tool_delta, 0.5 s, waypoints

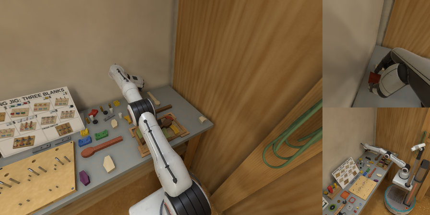R -212 585 913, -16 91 37, 91 -1 41, 22, tips 21 36 177, 21 97 178, 9 63 94, -14 60 84, -31 57 76. Base. Camera 672, 0 66 75, 100 0 0

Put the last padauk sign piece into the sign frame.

R500500500499501501484t500507499i500495499m500500501r500500501l501500501 B497498500
